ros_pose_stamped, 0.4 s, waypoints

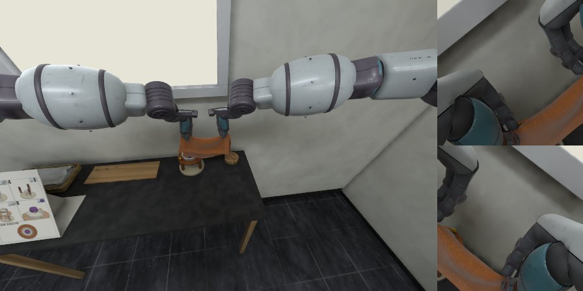R 687 -77 286, 0 0 -100, 99 17 0, 0, tips 22 52 151, 29 72 154, 6 69 153. L 682 89 287, 1 1 -100, -99 16 -1, 0, tips 23 -50 152, 29 -71 154, 6 -68 153. Base. Head -5 42. Camera 158 -8 694, 74 -6 -67, -9 -100 0
right_pose: {position: {x: 0.6871, y: -0.0768, z: 0.2856}, orientation: {x: 0.645, y: 0.764, z: 0.002, w: 0.001}}
right_gripper: {position: 0.0000}
right_thumb: {thumb_x: 0.0223, thumb_y: 0.0517, thumb_z: 0.1512}
right_index: {index_x: 0.0294, index_y: 0.0725, index_z: 0.1542}
right_middle: {middle_x: 0.0063, middle_y: 0.0694, middle_z: 0.1527}
left_pose: {position: {x: 0.6824, y: 0.0886, z: 0.2869}, orientation: {x: -0.649, y: 0.761, z: 0.000, w: 0.004}}
left_gripper: {position: 0.0000}
left_thumb: {thumb_x: 0.0227, thumb_y: -0.0504, thumb_z: 0.1518}
left_index: {index_x: 0.0294, index_y: -0.0712, index_z: 0.1541}
left_middle: {middle_x: 0.0061, middle_y: -0.0684, middle_z: 0.1527}
base: {forward: 0.0000, left: 0.0000, turn_left: 0.000}
head: {pan: -0.087, tilt: 0.733}

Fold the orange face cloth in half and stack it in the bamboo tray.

right_pose: {position: {x: 0.6873, y: -0.0761, z: 0.2854}, orientation: {x: 0.645, y: 0.764, z: 0.001, w: 0.001}}
right_thumb: {thumb_x: 0.0236, thumb_y: 0.0693, thumb_z: 0.1441}
right_index: {index_x: 0.0290, index_y: 0.0564, index_z: 0.1480}
right_middle: {middle_x: 0.0058, middle_y: 0.0664, middle_z: 0.1514}
left_pose: {position: {x: 0.6826, y: 0.0893, z: 0.2865}, orientation: {x: -0.649, y: 0.761, z: 0.000, w: 0.004}}
left_thumb: {thumb_x: 0.0238, thumb_y: -0.0699, thumb_z: 0.1441}
left_index: {index_x: 0.0295, index_y: -0.0564, index_z: 0.1488}
left_middle: {middle_x: 0.0064, middle_y: -0.0638, middle_z: 0.1507}
base: {forward: 0.0010, left: 0.0365, turn_left: 0.001}
